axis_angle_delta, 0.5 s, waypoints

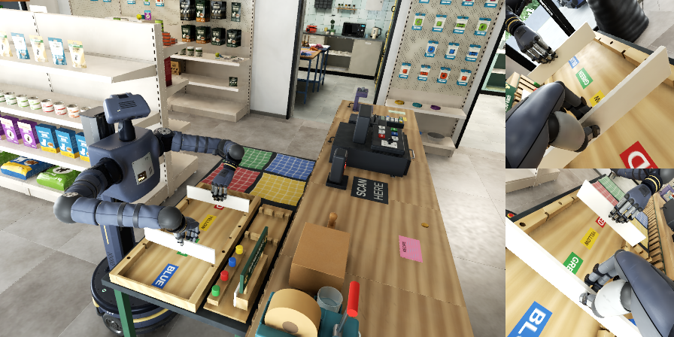R 516 -288 121, -3 3 -100, -14 99 3, 1, tips 16 39 124, 22 57 126, 4 55 125, -13 53 121, -27 51 109. L 482 42 101, -3 -12 -99, 11 99 -12, 1, tips 15 -38 123, 21 -55 126, 4 -54 125, -13 -51 122, -27 -50 108. Base. Camera 1049 -1034 929, -31 82 -49, 92 38 5

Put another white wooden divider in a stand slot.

right position: -1.2 0.2 -1.4; rotation: 0.00 0.01 1.00 3.8; gripper: 0.0; thumb: 0.1 3.6 -2.0; index: -0.3 -2.6 -1.3; middle: 0.1 -1.0 -0.5; ring: 0.1 -0.3 -0.1; little: 0.0 0.0 0.0
left position: -1.3 -0.1 -1.2; rotation: 0.09 0.06 -0.99 4.2; gripper: 0.0; thumb: -0.2 -3.4 -1.8; index: -0.2 2.7 -1.4; middle: 0.0 0.8 -0.4; ring: 0.1 0.5 -0.3; little: 0.0 0.0 0.0
base: 0.0 0.0 0.0
